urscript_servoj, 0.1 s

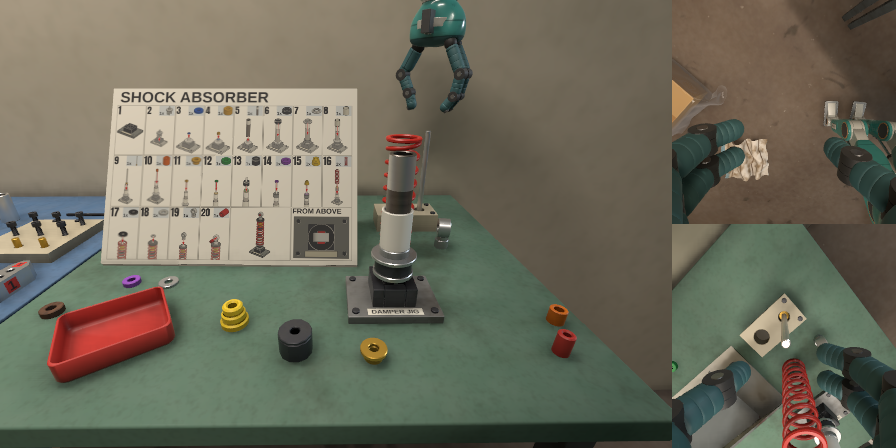R joints 85 88 -73 58 -80 93 -16, 468 -609 244, -1 -2 -100, -99 -10 1, 49, tips 0 -34 145, 12 32 147, -12 33 147. L joints 69 119 -50 114 -65 90 -71, 316 464 308, 0 0 -100, 0 -100 0, 60, tips 0 39 145, 12 -38 146, -12 -38 146. Torso joints 472. Base. Head -46 25. Camera 172 -66 277, 63 -65 -42, -72 -70 0
servoj([1.4796, 1.5406, -1.2682, 1.0067, -1.3981, 1.6217, -0.2880]) # right
rq_move(155) # right
set_thumb([0.000, -0.034, 0.145]) # right
set_index([0.012, 0.032, 0.147]) # right
set_middle([-0.012, 0.033, 0.147]) # right
servoj([1.2014, 2.0793, -0.8701, 1.9913, -1.1277, 1.5753, -1.2422]) # left
rq_move(135) # left
set_thumb([0.000, 0.039, 0.145]) # left
set_index([0.012, -0.038, 0.146]) # left
set_middle([-0.012, -0.038, 0.146]) # left
set_torso([0.472])
set_base([0.000, 0.000, 0.0000])
set_head([-0.7984, 0.4311])

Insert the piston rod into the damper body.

servoj([1.4461, 1.5430, -1.2699, 1.0277, -1.3883, 1.5860, -0.2785]) # right
rq_move(202) # right
set_thumb([0.000, -0.022, 0.145]) # right
set_index([0.012, 0.020, 0.146]) # right
set_middle([-0.012, 0.021, 0.147]) # right
rq_move(134) # left
